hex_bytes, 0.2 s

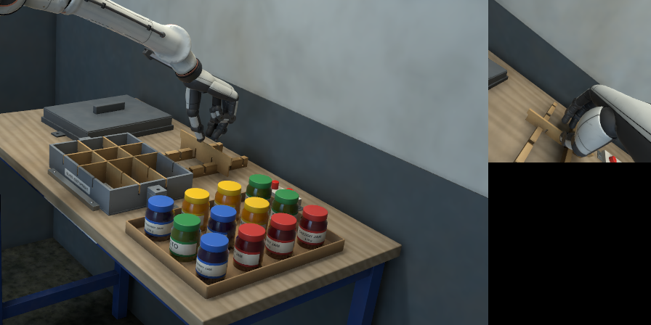R -25 602 1659, 6 100 5, 74 -7 67, 17, tips 21 47 176, 34 85 178, 9 86 178, -14 57 94, -30 56 84. Base. Camera 690, 4 38 93, 99 -12 0

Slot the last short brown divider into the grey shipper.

8057EA8C17F7803800E0B800800800800800800800800800800800800800800800800800800
